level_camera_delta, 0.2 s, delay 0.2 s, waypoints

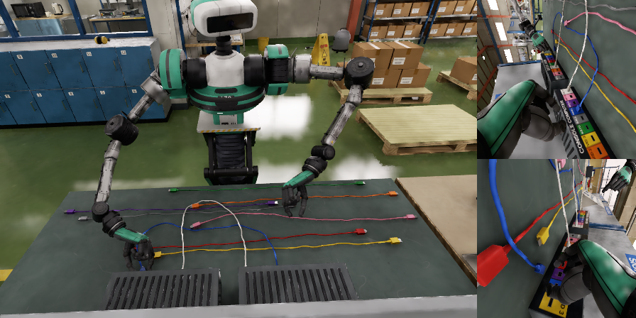R -337 757 465, 16 64 -75, 98 0 21, 20, tips 15 23 124, 15 72 126, 6 44 74, -9 40 66, -21 39 60. L 163 642 578, 0 64 -77, 100 0 1, 9, tips 15 -30 124, 15 -64 125, 7 -43 74, -10 -40 66, -22 -39 60. Base. Camera 795, -2 59 81, 100 3 0

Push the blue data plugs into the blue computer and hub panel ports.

R499503505503490501499t500500500i501500500m500500500r500500500l500500500 L500501500500500499499t500500500i500500500m500500499r500500499l500500500 B500500500
